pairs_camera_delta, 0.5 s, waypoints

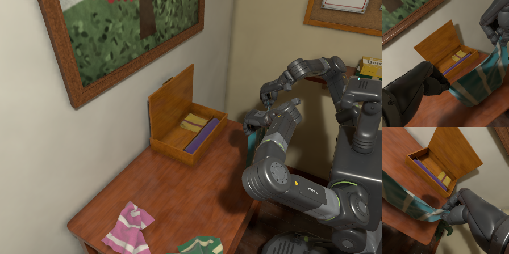R 352 -101 1282, 9 75 66, -89 -23 38, 0, tips 14 39 125, 22 50 126, 4 49 126, -13 47 122, -27 48 109. L 253 9 1137, -4 60 80, 73 57 -39, 0, tips 10 -44 125, 19 -48 125, 3 -50 127, -12 -47 122, -28 -49 109. Camera 982, 0 -78 -62

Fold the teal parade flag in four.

R: position x=-2 y=+5 z=+5 rotation rx=-0.7 ry=-0.4 rz=+0.4 thumb thumb_x=+3 thumb_y=+20 thumb_z=-8 index index_x=-2 index_y=-11 index_z=-5 middle middle_x=+0 middle_y=-6 middle_z=-3 ring ring_x=+0 ring_y=+0 ring_z=+0 little little_x=+0 little_y=+1 little_z=+0 | L: position x=-1 y=-4 z=-1 grip=+1 thumb thumb_x=+7 thumb_y=-24 thumb_z=-10 index index_x=+1 index_y=+13 index_z=-6 middle middle_x=+1 middle_y=+9 middle_z=-5 ring ring_x=+0 ring_y=+0 ring_z=+0 little little_x=+1 little_y=+0 little_z=+0
